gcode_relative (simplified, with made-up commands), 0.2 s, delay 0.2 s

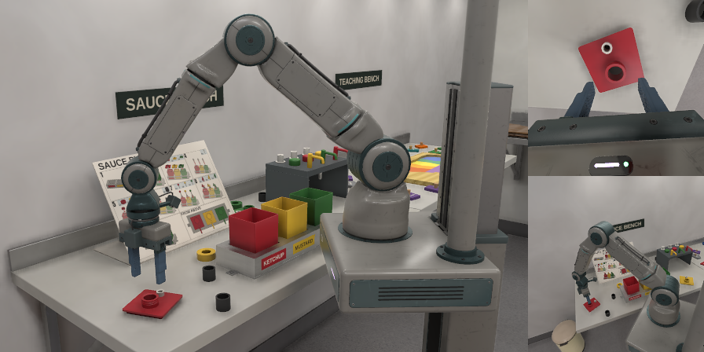R 566 63 86, 0 0 -100, -85 53 0, 62. Base. Camera 314 1077 564, 0 -97 -25, -100 1 -1

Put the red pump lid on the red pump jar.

G91 G1 X-0.5 Y-0.5 Z-0.8
